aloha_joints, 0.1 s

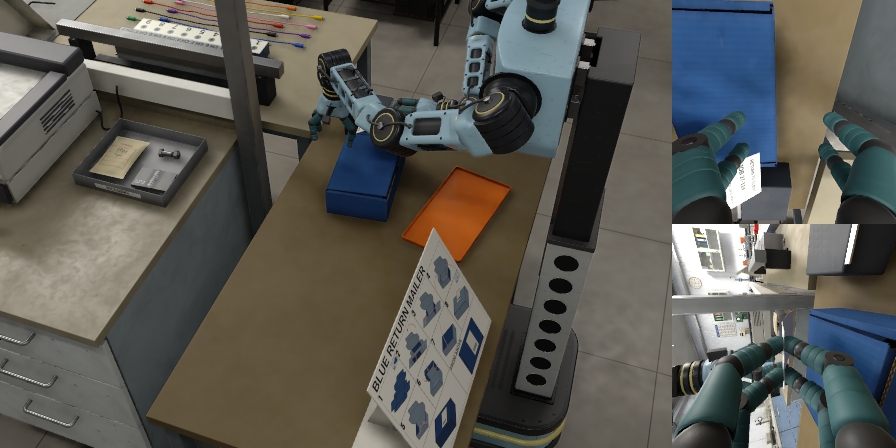R joints 47 47 -117 123 -45 -89 -66, 401 -145 168, 96 4 -28, -28 -2 -96, 0, tips 19 -5 130, 19 5 130, -19 5 130, -19 -5 130. L joints 55 -11 -57 48 36 -90 -128, 526 -55 153, 5 1 -100, 100 7 5, 75, tips 19 46 131, 19 -45 131, -19 -45 131, -19 46 131. Torso joints 836. Base. Camera -50 1432 1491, 25 -64 -72, -94 -33 -4
[0.961, -0.198, -0.988, 0.842, 0.631, -1.573, -2.232, 0.67, 0.019, 0.046, 0.131, 0.019, -0.045, 0.131, -0.019, -0.045, 0.131, -0.019, 0.046, 0.131, 0.824, 0.820, -2.043, 2.145, -0.784, -1.552, -1.155, 0.00, 0.019, -0.005, 0.130, 0.019, 0.005, 0.130, -0.019, 0.005, 0.130, -0.019, -0.005, 0.130, 0.836, 0.000, 0.000, 0.000]

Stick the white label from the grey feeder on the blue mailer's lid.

[0.981, -0.243, -0.991, 0.776, 0.627, -1.546, -2.233, 0.68, 0.019, 0.046, 0.131, 0.019, -0.046, 0.131, -0.019, -0.046, 0.131, -0.019, 0.046, 0.131, 0.817, 0.667, -1.972, 2.141, -0.618, -1.575, -1.269, 0.00, 0.019, 0.014, 0.119, 0.019, -0.023, 0.112, -0.019, -0.020, 0.113, -0.019, 0.021, 0.112, 0.837, 0.000, 0.000, 0.000]
